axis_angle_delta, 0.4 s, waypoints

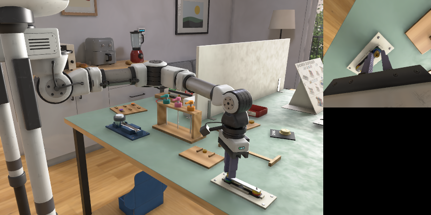R 568 -463 893, -1 1 -100, 55 83 1, 23. Base. Camera -53 -832 1317, 65 70 -30, 73 -68 -1

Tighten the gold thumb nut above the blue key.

position: -0.1 0.0 0.0; rotation: 0.00 -0.01 1.00 56.5
base: 0.0 0.0 0.0
